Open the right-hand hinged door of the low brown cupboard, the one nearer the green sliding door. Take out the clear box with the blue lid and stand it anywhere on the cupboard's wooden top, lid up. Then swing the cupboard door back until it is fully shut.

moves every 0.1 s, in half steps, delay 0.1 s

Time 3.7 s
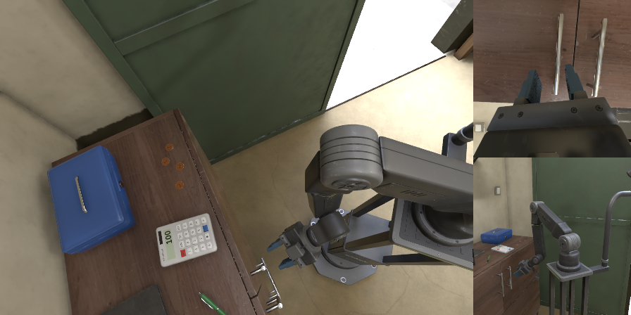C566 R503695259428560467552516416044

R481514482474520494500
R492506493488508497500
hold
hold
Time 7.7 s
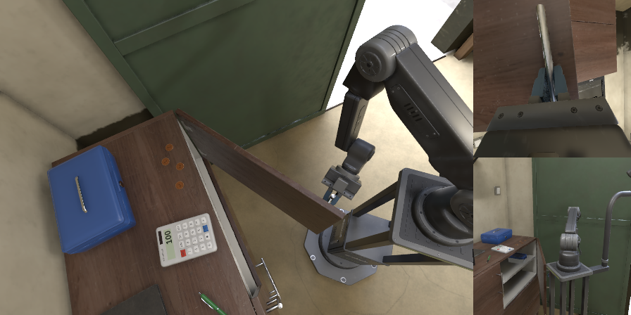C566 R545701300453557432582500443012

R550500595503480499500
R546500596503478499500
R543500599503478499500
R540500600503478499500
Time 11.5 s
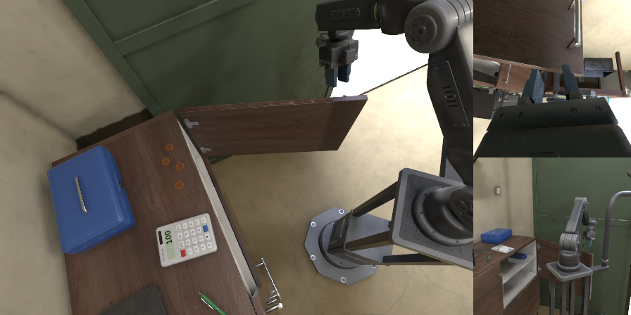C566 R554665382510587453585518550040

R420484447538460530500
R415492443538460530500
R412500439536460527500
R412506439536460527500
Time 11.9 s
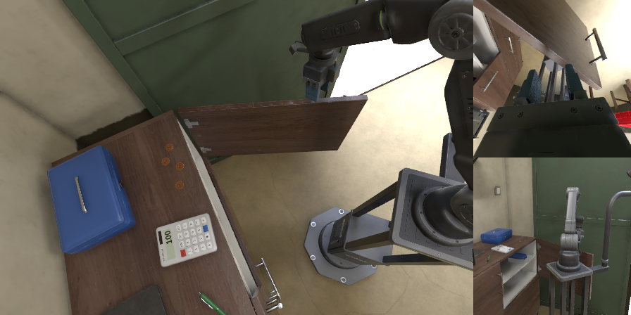C566 R536662371500598480562516577044

R410514439536460529500
R411520437536460529500
R414526436534462528500
R415530436534464528500
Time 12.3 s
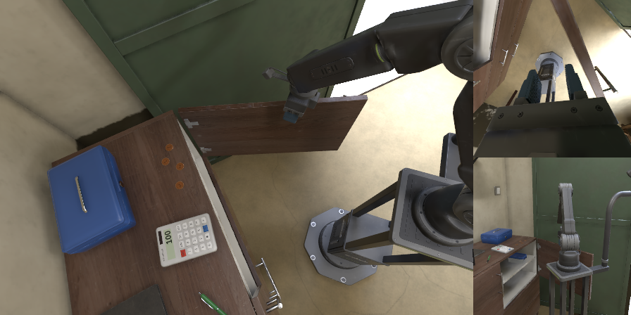C566 R517665357482598504534502594044

R415534438534464528500
R417538439533466526500
R418542435532466528500
R419544433531464530500
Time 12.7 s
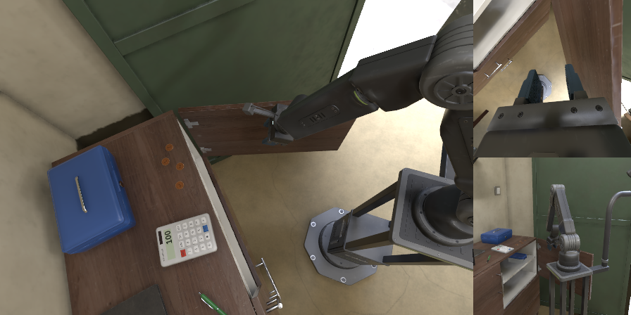C566 R500673344460590519509483598044

R417544433531464530500
R417544433532464528500
R419544433533462530500
R421546434533460530500
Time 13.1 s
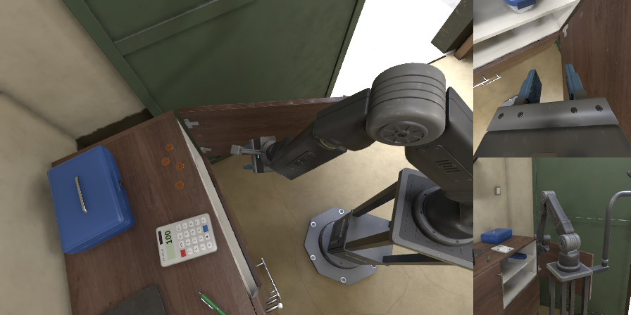C566 R483682329437573525489460591044

R420546436533460530500
R421544439534460533500
R421540443536458534500
R425536451536460534500
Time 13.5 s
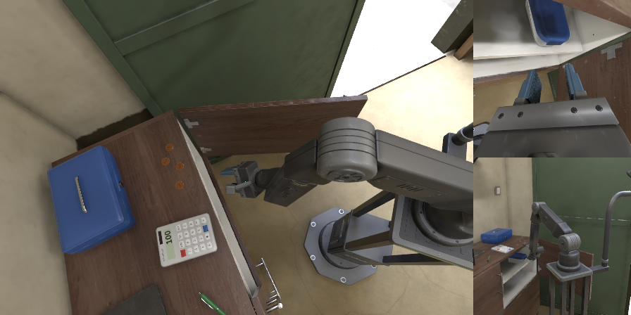C566 R466691316416550519477435572044

R429530461532464532500
R438526473528468528500
R452518485523476522500
R466510493518484516500
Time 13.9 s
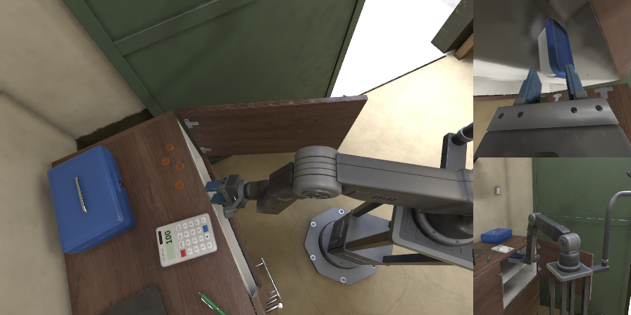C566 R452696308404528505478415549044

R481506499507492509500
R495502502501496503500
R501502503
hold
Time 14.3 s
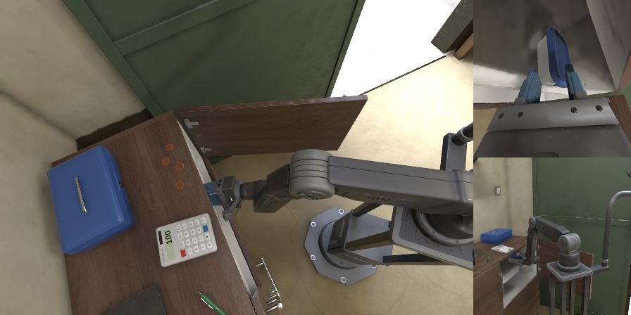C566 R449697307402522500480412543044

hold
hold
R480504503
R458508503500500500497
R445510502
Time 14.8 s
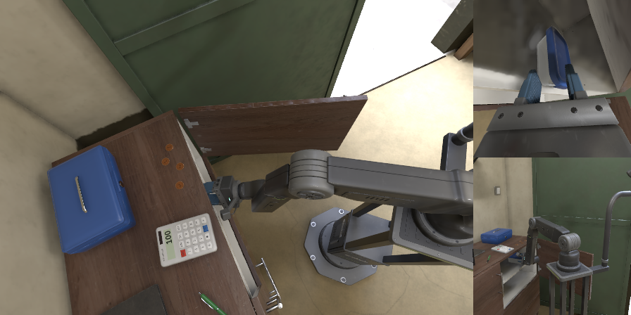C566 R444698308402522500480412543044

R444512501
R452510501500502500497
R466508499
R483504500500500500500
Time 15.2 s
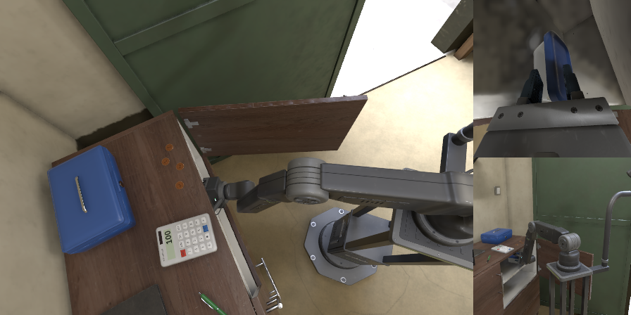C566 R435700308402522501481412543038

hold
hold
R499500502500500500497
hold
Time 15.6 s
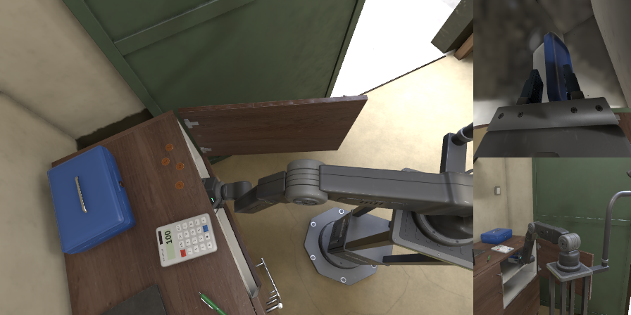C566 R434700308402522501480412543035

R500500500500500500497
hold
R500500500500500500497
R500500500
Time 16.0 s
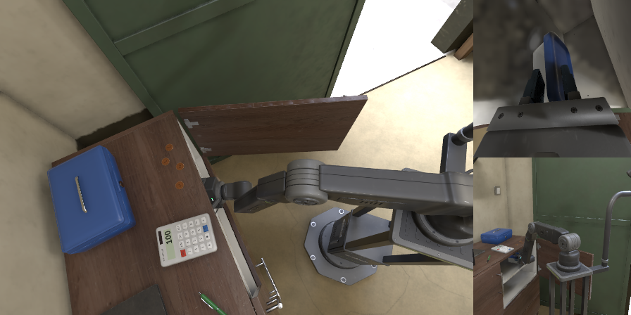C566 R434700308402522501480412543029

R500500500500500500497
hold
R500500500500500500497
hold
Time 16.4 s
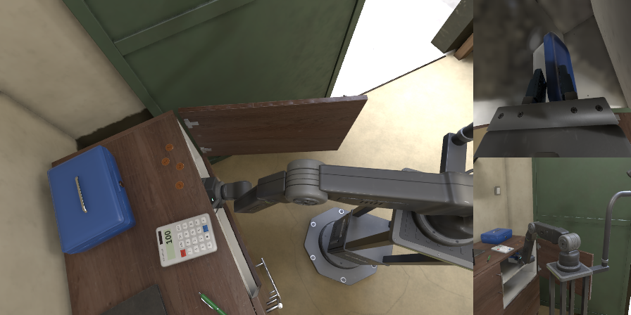C566 R434700308402522501480412543023

R500500500500500500497
hold
R500500500500500500497
hold
R502500501
R506496502500500500497
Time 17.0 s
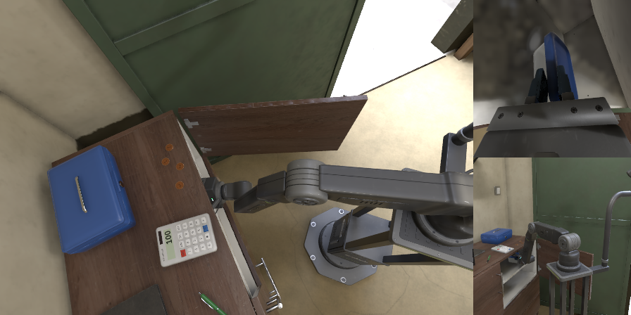C566 R434700308402522501480412543020

R510492506
R518486509
R525484512
R520488508
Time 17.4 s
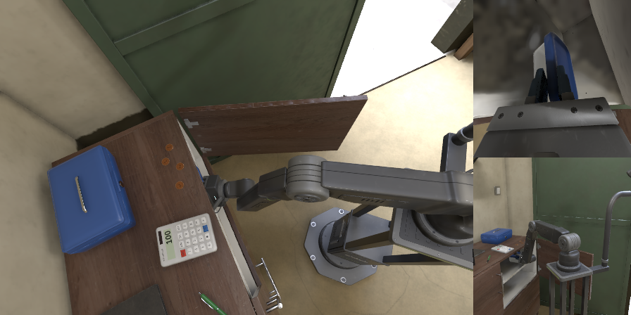C566 R437699309403522501480412543020

hold
R500500500
hold
hold
R512496507
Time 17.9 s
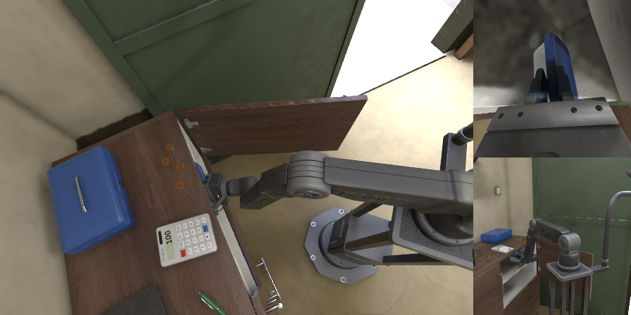C566 R438698310402522501480412543020

R528492515502502501500
R545484527502504501500
R561476535499504502500
R577472545499506502500
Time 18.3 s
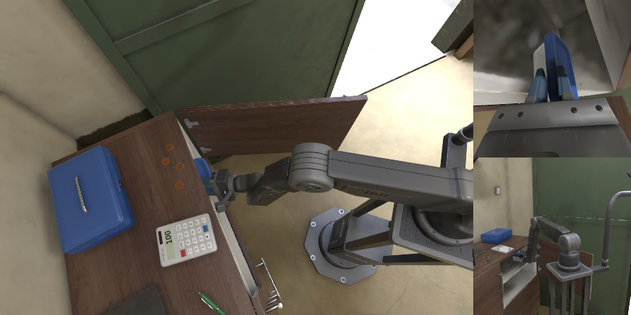C566 R446695314403522503481412543020

R585468551500506500500
R586464554501506498500
R586462555501506498500
R581456556500508500500
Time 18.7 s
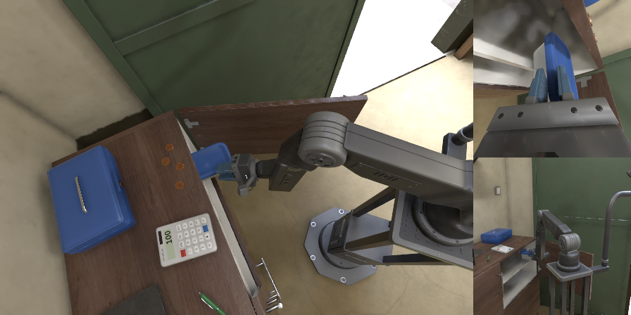C566 R464688325403523507482412544020

R575446555500508500500
R553426551
R528410543
R499402536501498503500
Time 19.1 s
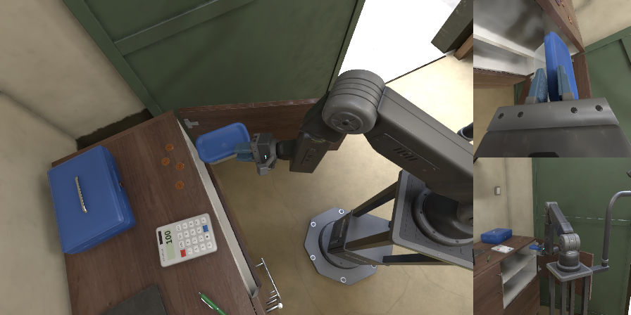C566 R477675336403523511484412545020

R476402529
R452406524500496504500
R435414522500494504500
R422430518499494502500
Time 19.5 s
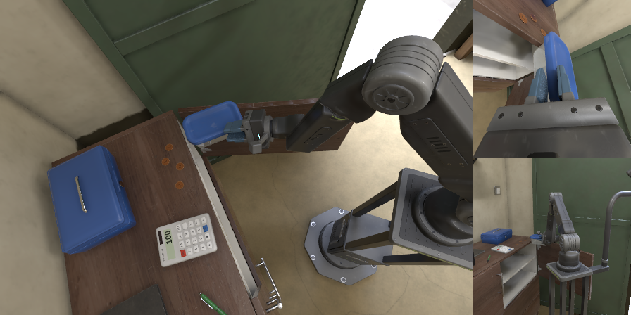C566 R471655342403522508484412544020

R409444511500492500500
R401460506502492501500
R395472499502492501500
R393486492500492500500
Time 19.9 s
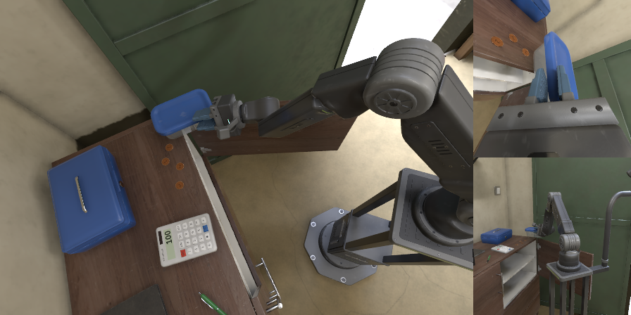C566 R451644344402522503482411543020

R393494488500492500500
R393506481500492500500
R398516475500492500500
R416532473
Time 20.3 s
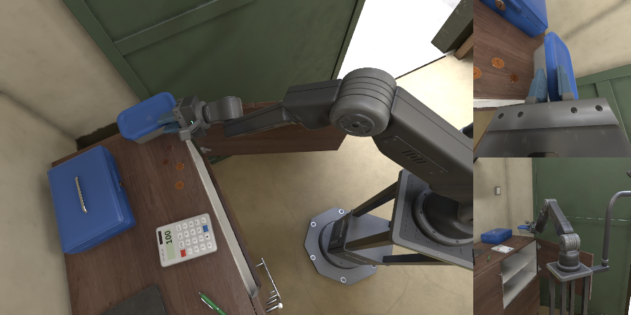C566 R428643341403522497479412542020

R439544476499498502500
R467550485499498502500
R488548491
R497534497
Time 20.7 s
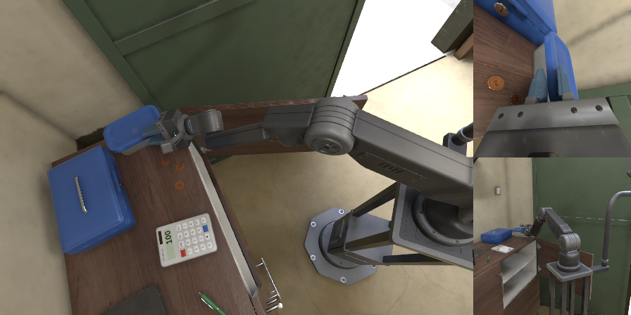C566 R417652338403522495478412542020

R498518499
R500506500
hold
hold
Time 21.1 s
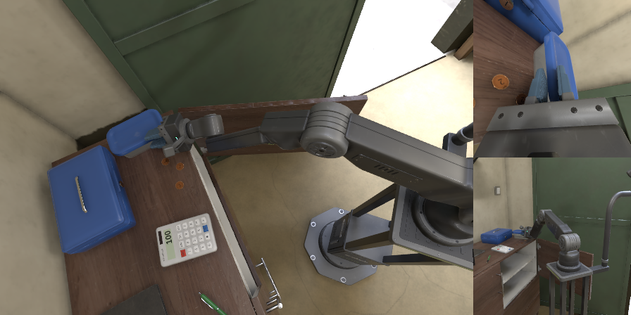C566 R417655337403522495478412542020

R500502500501500498516
hold
R500502500500500500500
hold
hold
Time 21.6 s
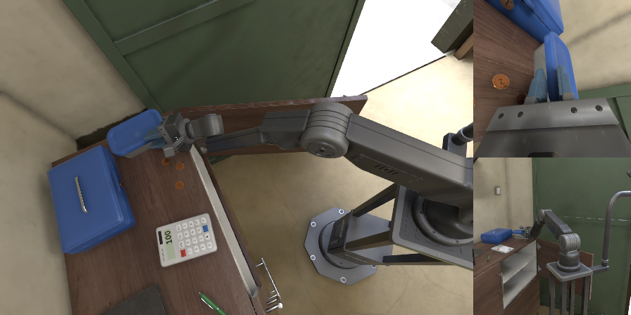C566 R417655337403522495478412541025

hold
R504498500500500500510
R520494497
R540488497498500499500
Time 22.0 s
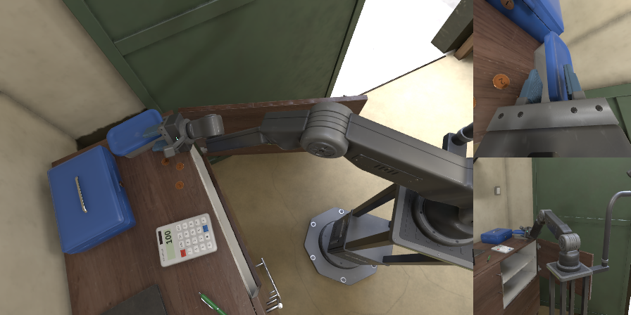C566 R417655337403522495478412541045

R563478503490494492500
R578470514484490485540
R586470534481488482540
R585476551480490481540
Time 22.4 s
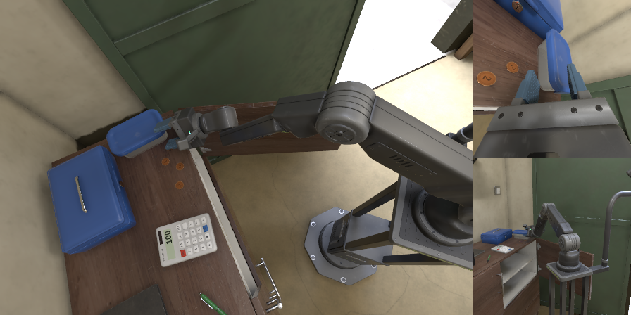C566 R430651338404527490472416546055

R582486565480492481500
R580494570482492484500
R578500574484494485500
R576504575484494485500
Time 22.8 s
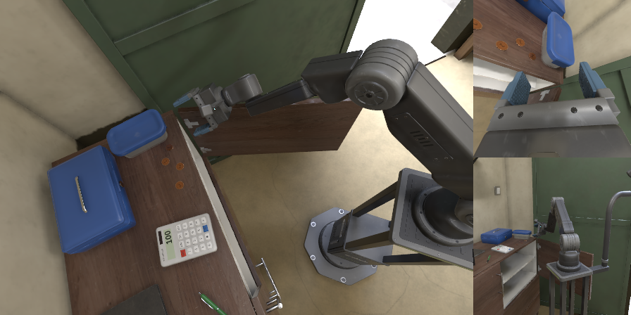C566 R447648351409536480459427554091

R574508574485496483500
R576512575485496483500
R576514573484496485500
R576518573484496485500
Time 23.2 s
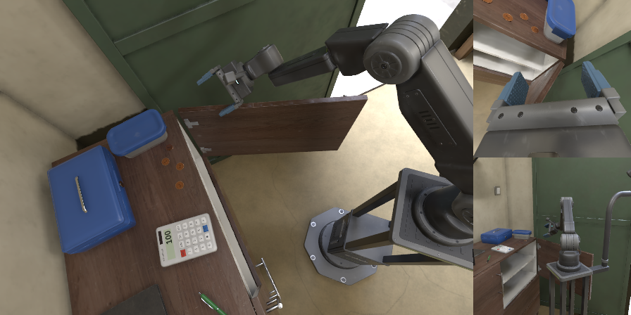C566 R464649366414544473449439561094

R575522571485496483500
R577528567485496483500
R579538561485496483500
R579546557483496483500
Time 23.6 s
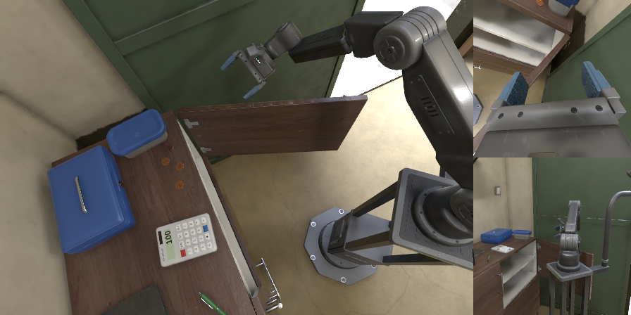C566 R480654382421550465441453565094

R578554548483496483500
R577562539482496480500
R573572529482496480500
R570578519480494479500
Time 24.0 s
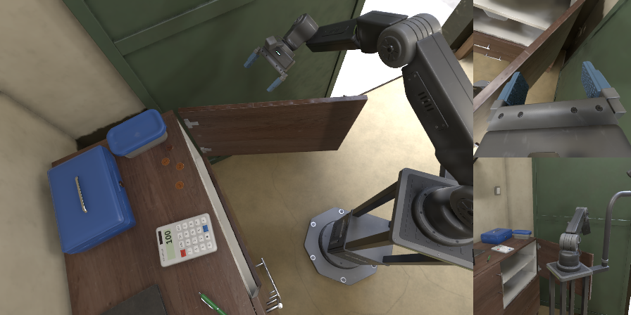C566 R499667393430556455433472569094

R562580507480494479500
R551578496480494479500
R532564485481494482500
R518548481484494485500
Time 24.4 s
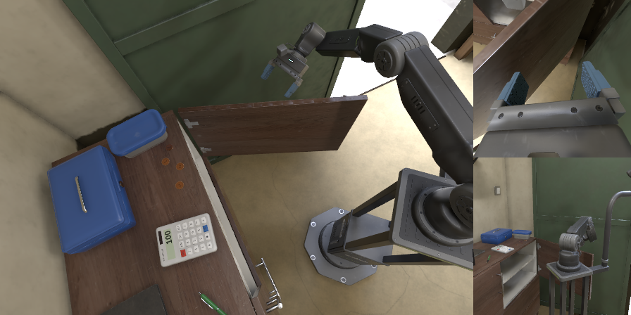C566 R510682394440558445428490568094

R507526488
hold
hold
hold
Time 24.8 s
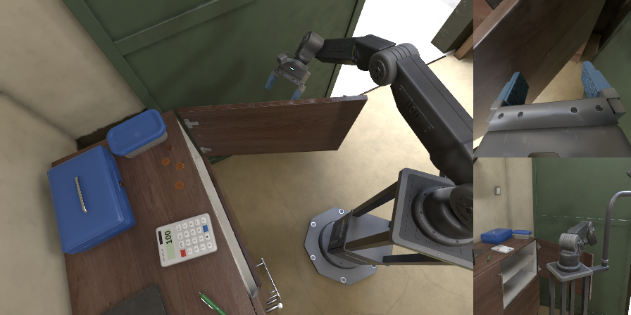C566 R513688391445557439426500567094

R498500488
R499498476
R499498470
R500498468
